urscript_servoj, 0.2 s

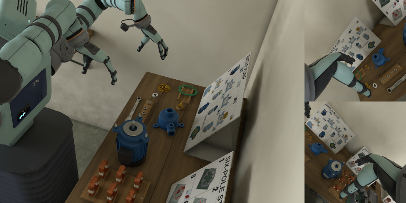R joints 144 40 -75 107 -115 114 -118, 339 55 369, 0 0 -100, 100 0 0, 81, tips 13 -10 103, 18 89 104, 3 90 105. L joints 33 106 6 121 128 -102 73, 404 362 286, -9 6 -99, -100 -4 8, 81, tips 13 10 103, 18 -89 104, 3 -90 105. Torso joints 226. Base. Camera 693 -603 938, -20 72 -67, 94 33 8
servoj([2.5132, 0.6939, -1.3004, 1.8666, -2.0039, 1.9946, -2.0650]) # right
rq_move(0) # right
set_thumb([0.013, -0.010, 0.103]) # right
set_index([0.018, 0.089, 0.104]) # right
set_middle([0.003, 0.090, 0.105]) # right
servoj([0.5768, 1.8513, 0.1126, 2.1104, 2.2277, -1.7869, 1.2769]) # left
rq_move(0) # left
set_thumb([0.013, 0.010, 0.103]) # left
set_index([0.018, -0.089, 0.104]) # left
set_middle([0.003, -0.090, 0.105]) # left
set_torso([0.226])
set_base([0.000, 0.000, 0.0000])

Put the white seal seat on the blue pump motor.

servoj([2.5152, 0.6940, -1.2998, 1.8648, -2.0028, 1.9956, -2.0668]) # right
servoj([0.8655, 1.9047, -0.2418, 2.1279, 2.1530, -1.7081, 1.2926]) # left
set_base([0.000, 0.000, 0.0002])
